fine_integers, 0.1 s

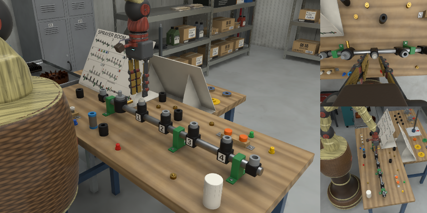R 469 45 160, 0 0 -100, 21 -98 0, 35. Base. Camera -4 -799 558, 50 75 -43, 83 -55 0
46897,4493,15963,31211,3347,-30,3451,0,0,0

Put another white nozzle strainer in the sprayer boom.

45918,6036,16893,31212,3336,-88,3751,2,-9,-1
